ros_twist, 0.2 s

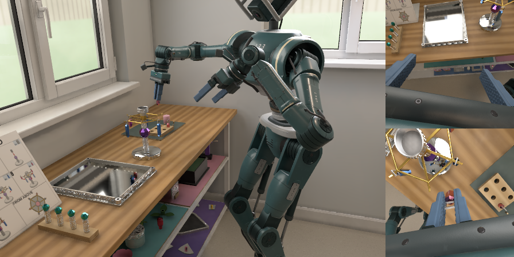R 453 -307 250, 22 6 -97, 26 -96 0, 15. L 388 194 356, 59 -43 -68, -76 -60 -27, 110. Base. Camera 792 1293 660, -29 -90 -33, -95 31 -3

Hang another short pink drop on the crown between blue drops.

right_twist: {linear: {x: 0.047, y: 0.145, z: 0.055}, angular: {x: -0.01, y: 0.01, z: 0.69}}
right_gripper: {position: 0.000}
left_twist: {linear: {x: 0.000, y: 0.000, z: 0.000}, angular: {x: 0.00, y: 0.00, z: 0.00}}
left_gripper: {position: 0.110}
cmd_vel: {linear: {x: 0.000, y: 0.000}, angular: {z: 0.00}}
